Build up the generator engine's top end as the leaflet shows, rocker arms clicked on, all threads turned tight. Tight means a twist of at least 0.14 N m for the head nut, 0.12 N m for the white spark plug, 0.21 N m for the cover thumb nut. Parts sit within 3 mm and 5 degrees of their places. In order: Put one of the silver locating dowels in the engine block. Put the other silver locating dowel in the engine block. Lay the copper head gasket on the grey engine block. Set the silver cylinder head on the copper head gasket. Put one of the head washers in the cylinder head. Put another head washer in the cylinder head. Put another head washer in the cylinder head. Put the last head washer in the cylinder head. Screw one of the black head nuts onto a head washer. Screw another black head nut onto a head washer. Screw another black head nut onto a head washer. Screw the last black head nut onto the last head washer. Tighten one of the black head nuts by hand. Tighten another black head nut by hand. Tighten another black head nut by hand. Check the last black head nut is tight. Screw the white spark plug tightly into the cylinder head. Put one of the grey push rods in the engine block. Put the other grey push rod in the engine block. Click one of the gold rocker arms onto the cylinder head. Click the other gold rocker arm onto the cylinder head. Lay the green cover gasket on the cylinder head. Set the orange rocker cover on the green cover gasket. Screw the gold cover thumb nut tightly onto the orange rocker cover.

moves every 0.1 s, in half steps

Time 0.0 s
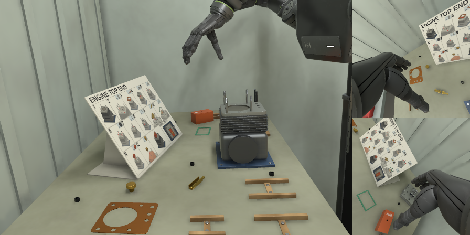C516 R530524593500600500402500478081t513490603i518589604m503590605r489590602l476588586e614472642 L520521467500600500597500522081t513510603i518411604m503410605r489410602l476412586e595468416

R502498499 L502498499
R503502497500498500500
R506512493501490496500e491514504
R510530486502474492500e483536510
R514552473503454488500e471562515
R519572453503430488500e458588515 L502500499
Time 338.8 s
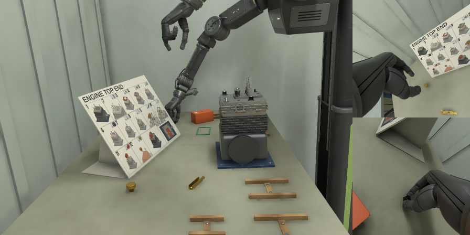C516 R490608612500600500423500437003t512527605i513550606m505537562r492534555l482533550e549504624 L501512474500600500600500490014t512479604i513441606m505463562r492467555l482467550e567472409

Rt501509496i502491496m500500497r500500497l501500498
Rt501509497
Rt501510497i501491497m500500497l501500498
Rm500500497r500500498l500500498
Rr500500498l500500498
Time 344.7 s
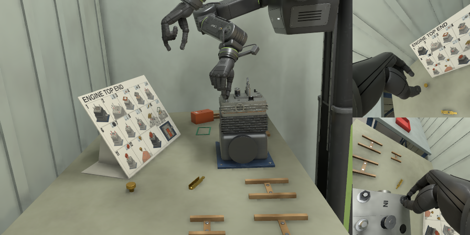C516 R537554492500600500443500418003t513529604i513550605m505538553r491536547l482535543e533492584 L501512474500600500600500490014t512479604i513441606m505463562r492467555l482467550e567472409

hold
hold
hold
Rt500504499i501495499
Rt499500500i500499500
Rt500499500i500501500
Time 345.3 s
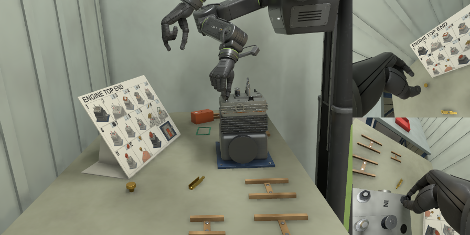C516 R537555492500600500443500418003t513528604i513550606m505538553r491536547l482535543e534493584 L501512474500600500600500491014t512479604i513441606m505463562r492467555l482467550e567472409

hold
hold
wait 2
R501500511
R498504520
R496506528
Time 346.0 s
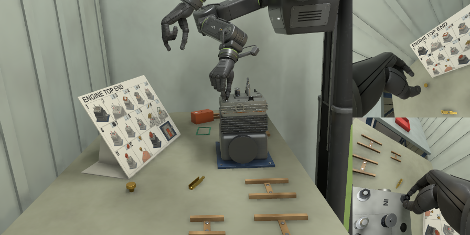C516 R537555493500600500443500418006t513527604i513553606m505538553r491536547l482535543e534493585 L501512474500600500600500490014t512479604i513441606m505463562r492467555l482467550e567472409

R492506527t500501500i500498499
R482504503
R475500477i500498499
R491498464t500499500i500501500m500500502r500498502l500498502
R514498466m500499506r500499505l500498504e505516468
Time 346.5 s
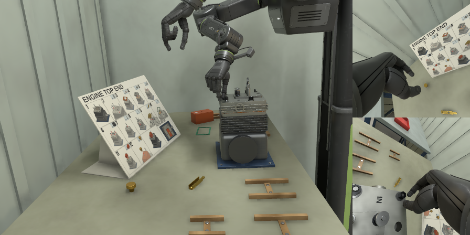C516 R534556493500600500443500418004t513528604i513551605m505538553r492535547l482534543e534493585 L501512474500600500600500490014t512479604i513441606m505463562r492467555l482467550e567472409

R532498467m500499504r500499504l500499503e511536476
R539498473r500500503e516550480
R547498494t507502500m500500502l501500501e518554501
R548498520t512505500r500500502l501500501
R525498530t512508500l500500501
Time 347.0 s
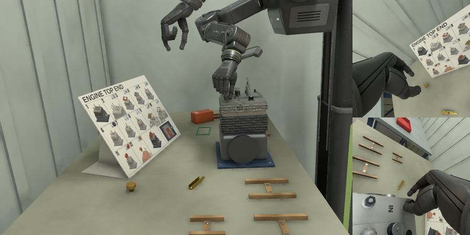C516 R540556490500600500443500418007t512525604i513552605m505537558r492534552l482533547e536501582 L501512474500600500600500490014t512479604i513441606m505463562r492467555l482467550e567472409

R493500533t503503500m500500502r500500502l500500502
R471500536t499500500r500500502l500499502
R464500533t497499500m500500502
R457500511m500500502r500500501l500500501
R460500487i499493499r500500501
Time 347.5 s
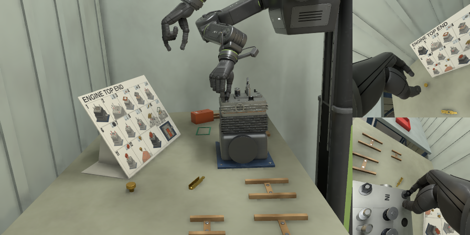C516 R536556495500600500443500418006t513527604i513555606m505537561r492534554l482532549e536501589 L501512474500600500600500491014t512479604i513441606m505463562r492467555l482467550e567472409

R486496469
R514496466500500500500i500499500l501500501
R532498467
R539498471e510522472
R545498494t507502500e514534494
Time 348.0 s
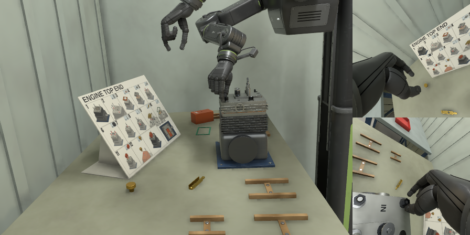C516 R536556490500600500443500418011t504521604i513552605m505537562r492534555l482533550e536502583 L501512474500600500600500490014t512479604i513441606m505463562r492467555l482467550e567472409

R547498519t511507500
R522500533t509509499
R492500535t501503500
R471498536t498500500
R464498532
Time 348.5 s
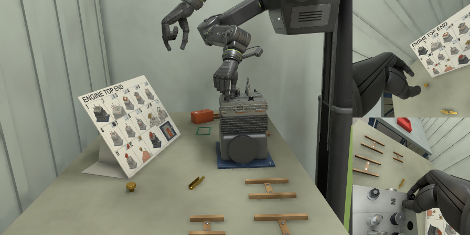C516 R540556493500600500443500418006t514528604i513555606m505537562r492534555l482533550e538505587 L501512474500600500600500491014t512479604i513441606m505463562r492467555l482467550e567472409

R457500511
R461500485i499493498
R486498469i500496499
R515498467i500499500
R534498468i500501500
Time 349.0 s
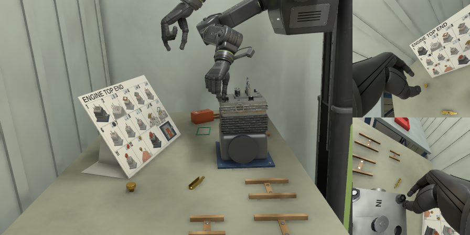C516 R534556492500600500443500418005t511527604i513551605m505537562r492534555l482533550e537504586 L501512474500600500600500490014t512479604i513441606m505463562r492467555l482467550e567472409

R539498471
R545498496t507502500
R547498519t511506500
R522498533t509508499e507512533
R492500535t502502499e510514538
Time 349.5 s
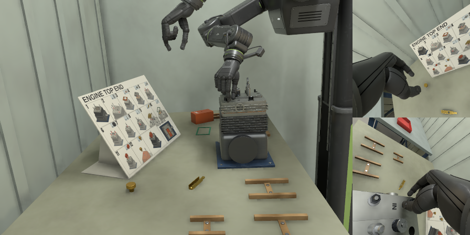C516 R541556491500600500443500418006t513526605i513552605m505537562r492534555l482533550e539507585 L501512474500600500600500490014t512479604i513441606m505463562r492467555l482467550e567472409

R471500536t499500500e508508540
R464500532t497499500
R457500511
R463500485i500492499
R486498469i500496500
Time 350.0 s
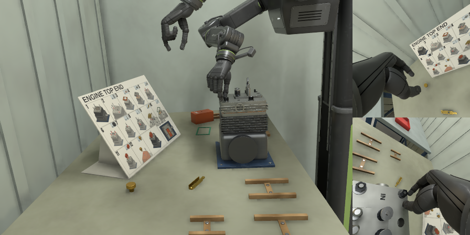C516 R534556495500600500443500418006t513527604i513553605m505537562r492534555l482533550e539507589 L501512474500600500600500490014t512479604i513441606m505463562r492467555l482467550e567472409

R514498466i500499500
R532498465
R539498471i500501500
R545498496t507502500
R546498521t511507500
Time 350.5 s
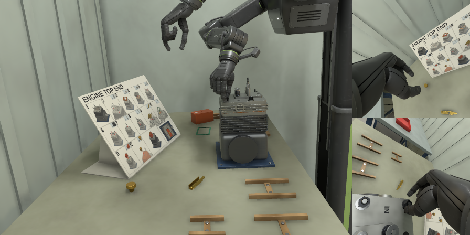C516 R538556490500600500443500418011t508520605i513552605m505537562r492534555l482533550e540509583 L501512475500600500600500490014t512479604i513441606m505463562r492467555l482467550e567472409

R522498533t509509499
R492498535t502503500e497492534
R473500536t499500500e493484533
R464500532
R457500511t498499500i499496499
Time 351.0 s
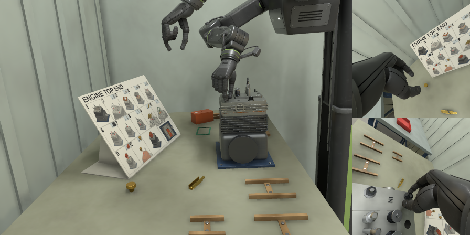C516 R538556494500600500443500418008t514527604i513558607m505537562r492534555l482533550e539508589 L501512474500600500600500491014t512479604i513441606m505463562r492467555l482467550e567472409

R461500485i500492498
R486498469i500496499
R514498466i500499500
R534498466i500501500
R539498471e503506468
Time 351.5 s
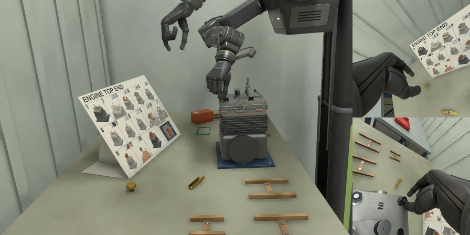C516 R534556491500600500443500418005t509526604i513551605m505537562r492534555l482533550e539507585 L501512474500600500600500490014t512479604i513441606m505463562r492467555l482467550e567472409

R545498494t507502500i500501500e497496489
R548498520t511506500e497494512
R536498527t509509499
R521498522t502503500
Rt499500500
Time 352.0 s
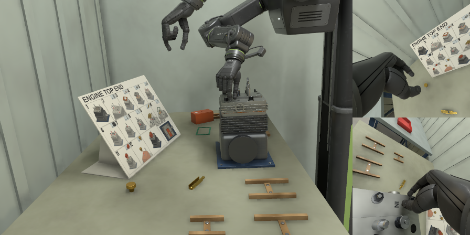C516 R542556492500600500443500418004t515528604i513552605m505537562r492534555l482533550e539507586 L501512474500600500600500491014t512479604i513441606m505463562r492467555l482467550e567472409

hold
Rt498499500
hold
hold
hold
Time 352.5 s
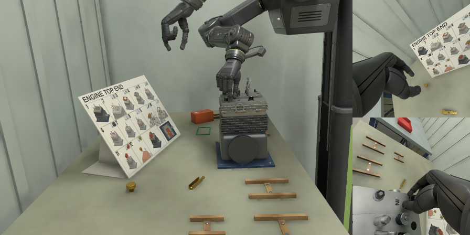C516 R543556493500600500443500418005t513527605i513552605m505537562r492534555l482533550e539507586 L501512474500600500600500490014t512479604i513441606m505463562r492467555l482467550e567472409

R487498509
R473500515
R464500525
R461500529
R451500511
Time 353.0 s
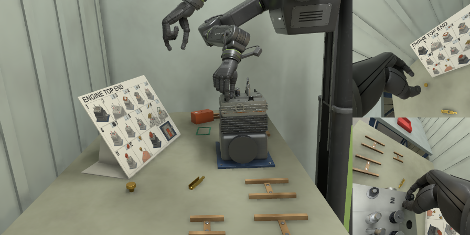C516 R539555494500600500443500418008t513527605i514558606m505537562r492534555l482533550e538506589 L502512473499600500600501491014t512479604i513441606m505463562r492467555l482467550e567472409

R454500487i499494499
R483498472i499495499
R515498467i500498500
R534498466
R542498470i500501500
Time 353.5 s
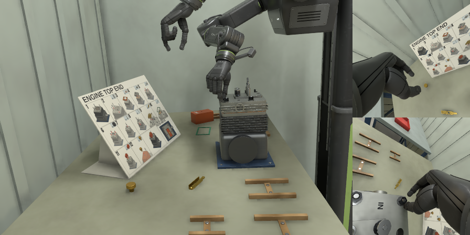C516 R535556491500600500443500418007t507525604i513552605m505537562r492534555l482533550e538506585 L501512474500600500600500490014t512479604i513441606m505463562r492467555l482467550e567472409

R545498496t507502500
R546498521t511506500
R520498533t509508499
R492498535t502503499
R471500536t499500500e506508537
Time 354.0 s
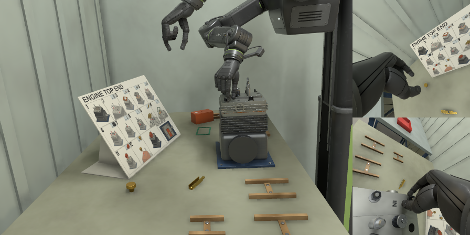C516 R541556493500600500443500418005t515527604i513553605m505537562r492534555l482533550e539508587 L501512474500600500600500491014t512479604i513441606m505463562r492467555l482467550e567472409

R464500532e507508535
R459500512t498499500i499496499e503504511
R463500483i500492499e497496481
R488498468i500496500
R514498466i500499500
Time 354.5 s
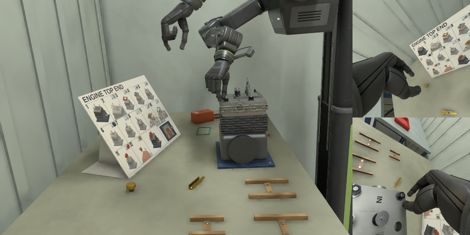C516 R534556493500600500443500418005t513527604i513551605m505537562r492534555l482533550e539508588 L501512475500600500600500490014t512479604i513441606m505463562r492467555l482467550e567472409

R532498467
R539498471i500501500
R545498496t506504500
R546498521t511507500
R525498530t513509500
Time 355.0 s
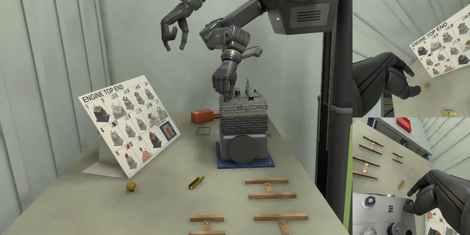C516 R539556490500600500443500418009t508523605i513552605m505537562r492534555l482533550e541510584 L500512475500600500600500490014t512479604i513441606m505463562r492467555l482467550e567472409

R493500533t503503500
R471500536t499500500
R464500533
R457500511
R463500483i500493498e491486481
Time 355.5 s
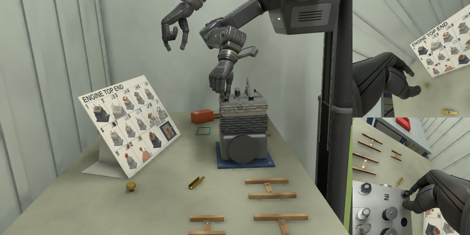C516 R536556495500600500443500418006t513527604i513555606m505537562r492534555l482533550e540509590 L501512474500600500600500491014t512479604i513441606m505463562r492467555l482467550e567472409

R488498468i500496499
R514498466i500499500
R532498467
R539498471
R545498496
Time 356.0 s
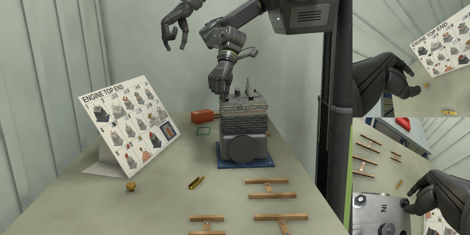C516 R536556490500600500443500418012t505520605i513552605m505537562r492534555l482533550e540509584 L501512474500600500600500490014t512479604i513441606m505463562r492467555l482467550e567472409

R544498521t510508499
R522498533t507509499
R492498535t501502500
R473498536
R468500535t498498500
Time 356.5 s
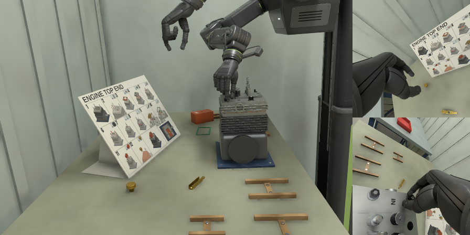C516 R540556493500600500443500418004t514528604i514553606m505537562r492534555l482533550e541510588 L501512474500600500600500491014t512479604i513441606m505463562r492467555l482467550e567472409

R472500532
R485500523i500492498
Ri500494498
Ri500499500
hold
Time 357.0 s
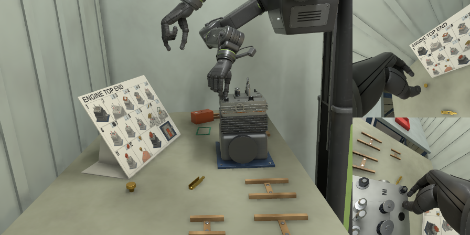C516 R536556497500600500443500418005t513526604i513551605m505537562r492534555l482533550e540509592 L501512474500600500600500490014t512479604i513441606m505463562r492467555l482467550e567472409

hold
hold
hold
R501488502e494488500
R504480501
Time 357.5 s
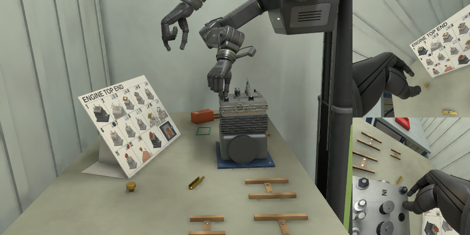C516 R536556497500600500443500418005t513526604i513552606m505537562r492534555l482533550e540509592 L501512474500600500600500491014t512479604i513441606m505463562r492467555l482467550e567472409

R504472501
R504472501
R501478502
R501486502
hold
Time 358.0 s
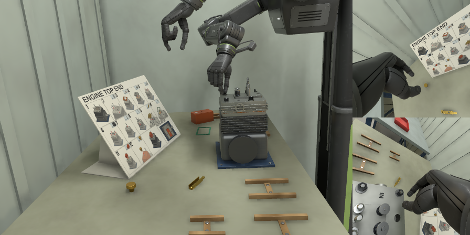C516 R536551497500600500443500418005t513526604i513552606m505537562r492534555l482533550e539506592 L501512474500600500600500491014t512479604i513441606m505463562r492467555l482467550e567472409

hold
hold
Ri500501500
Rt499496501i499506501
Rt499485502i499518502
Rt499473501i499529500
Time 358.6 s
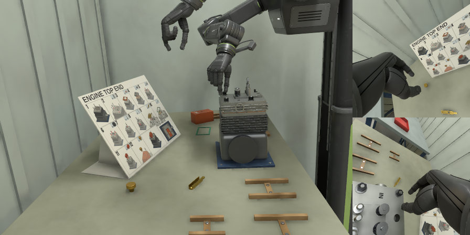C516 R536551497500600500443500418020t512518606i512564607m505537562r492534555l482533550e539506592 L501512474500600500600500491014t512479604i513441606m505463562r492467555l482467550e567472409

Rt500469498i500530497
Rt501477497i501520496
Rt501487497
hold
hold
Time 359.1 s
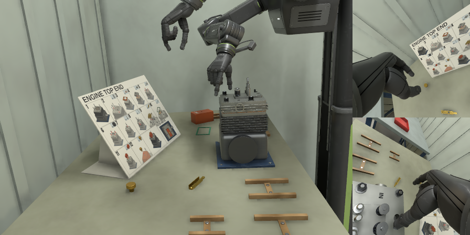C516 R536551497500600500443500418060t513490603i513589604m505537562r492534555l482533550e539506592 L501512474500600500600500490014t512479604i513441606m505463562r492467555l482467550e567472409

hold
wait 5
R502498501500492500500t500506502i500495502
R502498499500482500500t500510499i500488497
R503498497500466500500t500514494i500484490
R504500495500452500500t500513488i500487487
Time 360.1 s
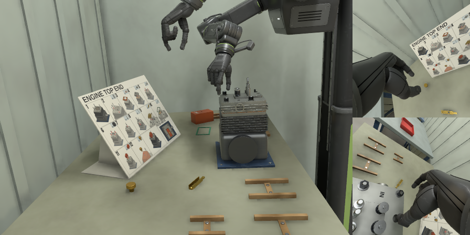C516 R536551497500600500453500412040t513502601i513573598m505537562r492534555l482533550e538505592 L501512474500600500600500491014t512479604i513441606m505463562r492467555l482467550e567472409

R504498493500440500500t500511488i500491490
R505498491498432499500t501511492i501490496e480450498
R505498491498428499500t501511496i501490498
R505498489498426499500t501509499i501495500
R503498488498424501500t500503500i500495500
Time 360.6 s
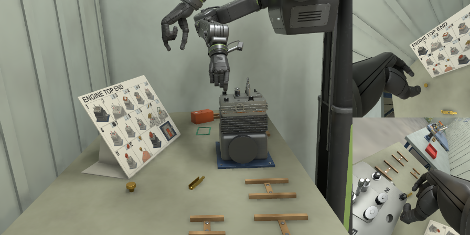C516 R537551495500600501498501400018t514518591i514561592m505537562r492534555l482533550e535496592 L501512474500600500600500491014t512479604i513441606m505463562r492467555l482467550e567472409

R503496488498424501500i501496500
R505498491498428501500
R505498491498434499500t500502500i500498500
R506498493498446499500t501504499
R505496495498460499500t501505498i501495498l500500499
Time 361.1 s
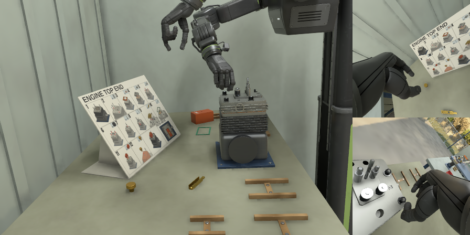C516 R537551492500600500542500409014t514520591i514557592m505537562r492534555l482533550e534494586 L501512474500600500600500491014t512479604i513441606m505463562r492467555l482467550e567472409

Rt500501500i500499500l500501500
Rt500503499i500496499
R504498501500496500500t500500501i499503501
hold
Rl500499500
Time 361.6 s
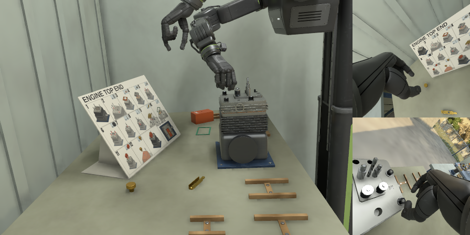C516 R537551492500600499549499413012t514522591i514557591m505537562r492534555l482533550e534495584 L501512474500600500600500490014t512479604i513441606m505463562r492467555l482467550e567472409

Ri500501500
R501500502
R501502502500508500500
R501504502500516500500
R501506502500526500500
R501508502499532502500
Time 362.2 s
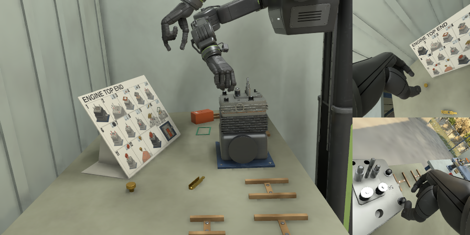C516 R537552492500600500541500409012t514522591i514557591m505537562r492534555l482532550e534495585 L501512474500600500600500490014t512479604i513441606m505463562r492467555l482467550e567472409

R501510502500536500500
R501510502500538500500
R502510501500538500500
R502510501500536500500e500496508
R504514501500530500500e501500504
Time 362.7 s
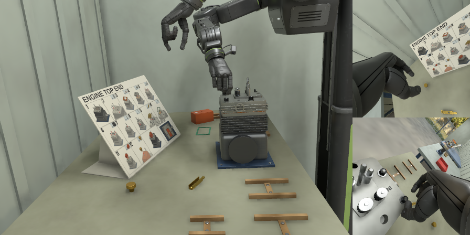C516 R537554492500600500516500401012t514522591i514557591m505537562r492534555l482532550e534495587 L501512474500600500600500490014t512479604i513441606m505463562r492467555l482467550e567472409

R501518502500522500500e501504502
R503526503
R501528502
R504522501
hold
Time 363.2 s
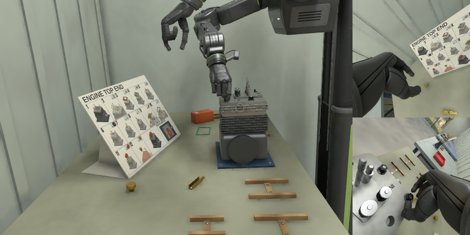C516 R537558492500600500509500400012t514522591i514557591m505537562r492534555l482532550e535496587 L501512474500600500600500491014t512479604i513441606m505463562r492467555l482467550e567472409

R503504503499500502500
hold
hold
hold
R502498501t500503500i500497500
Rt500505500i500495500
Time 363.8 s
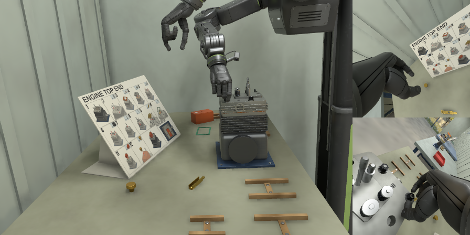C516 R537559492500600500509500400012t514522591i514556591m505537562r492534555l482532550e535497587 L501512474500600500600500490014t512479604i513441606m505463562r492467555l482467550e567472409

hold
Ri500495500
Ri500495500
Rt500501500i500495500
Rt500498500i500499500
Rt501509495i502490494m500500499r500500499l500501499
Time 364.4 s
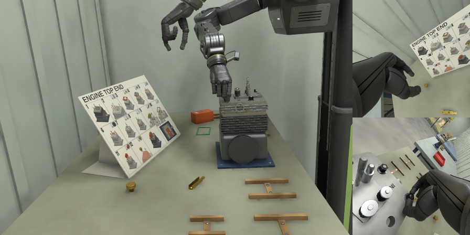C516 R537559492500600500509500400003t514527590i515549592m505537562r492534555l482533550e535497587 L501512474500600500600500491014t512479604i513441606m505463562r492467555l482467550e567472409

Rt503520487i505481485m500500497r500500497l501500498
Rt504526481i506476479
Rm500500497l501500498
Rt504527481i506474478m500500497r500500498l501500498
Rr500500498
Rt504526480i506474477m500500497r500500498l500500498
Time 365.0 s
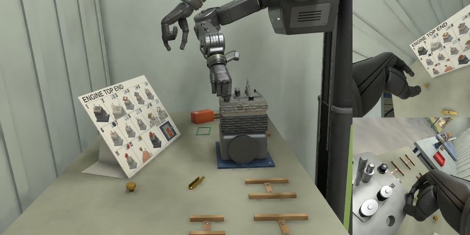C516 R537559492500600500509500400002t515529591i516550592m506537557r492534552l483533547e535497587 L501512474500600500600500490014t512479604i513441606m505463562r492467555l482467550e567472409

Rr500500498l500500498
hold
Rm500500498r500500498l500501498
R504500501500502500500
R501500502500516500500
R501500502500530500500m500501499r500501499l500501499
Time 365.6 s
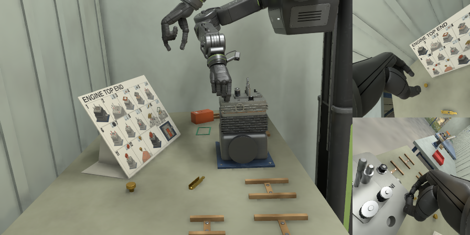C516 R537559492500600500505500400002t514529591i516550592m506537553r492534548l482534544e535497587 L501512474500600500600500490014t512479604i513441606m505463562r492467555l482467550e567472409

R499500502500540500500
R499500504500546500500
R497500503500548500500
R496500505500550500500r499501499
R495500505500550500500
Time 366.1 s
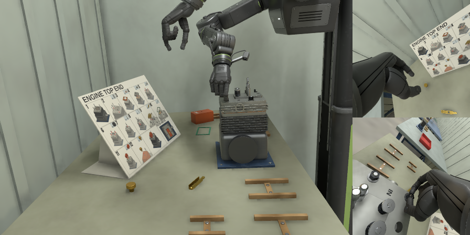C516 R537559492500600500474500403002t513529591i516550592m506538553r492535547l482535543e537502589 L501512474500600500600500491014t512479604i513441606m505463562r492467555l482467550e567472409

R495500505498550499500
R494500507498550499500e514530496
R494500507500550500500
R493500509500550500500
R493500509500550500500
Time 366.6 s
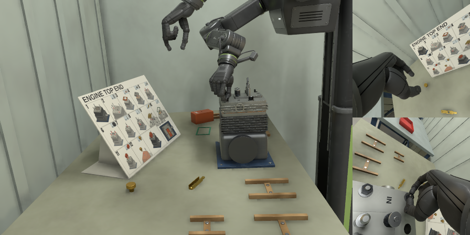C516 R537559493500600499444500417002t513529591i516550592m506538553r491535547l482535543e540509588 L501512474500600500600500491014t512479604i513441606m505463562r492467555l482467550e567473409

R493500510500550500500
R493500510500548500500
R493500510502536501500
hold
R493500510
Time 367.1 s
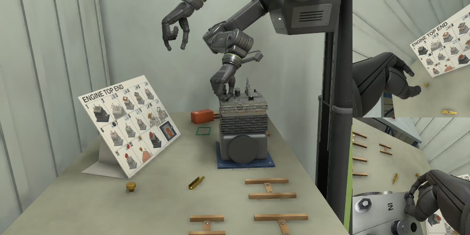C516 R537559493500600500426500433002t513529591i516550592m506538553r491535547l482535543e543514585 L501512474500600500600500491014t512479604i513441606m505463562r492467555l482467550e566472409

hold
hold
hold
R498500506500480500500t503515491i502484490
R502500501500460500500t499500500i500499500
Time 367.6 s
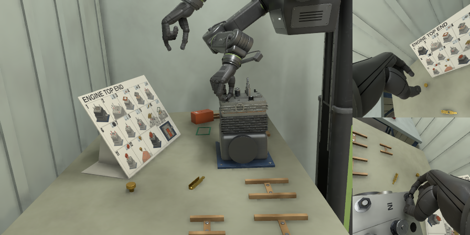C516 R537559493500600500428499430002t514529591i516550592m506538553r491535547l482535543e543514585 L501512474500600500600500490014t512479604i513441606m505463562r492467555l482467550e566472409

R502500499500460500500t499499500i500501500e484472512
Rt499498500i500502500
Rt500498500i500503500
Rt500497500i500503500
Rt500495500i499504500m500499503r500500502l500500502
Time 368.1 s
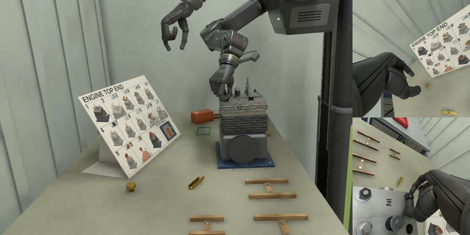C516 R537559492500600500439500421008t514525591i516553592m506538553r491535547l482535543e541511587 L501512474500600500600500490014t512479604i513441606m505463562r492467555l482467550e567472409

R503498503500498500500t501497499m500500505r500499503l500499503
Rt501499499i499501499m500500505r500499506l501498503
Rm500500505l501499504
R501496502t500499500i499502499m500499504l500500503
R502484501i499502500m500499504r500500502l500500503
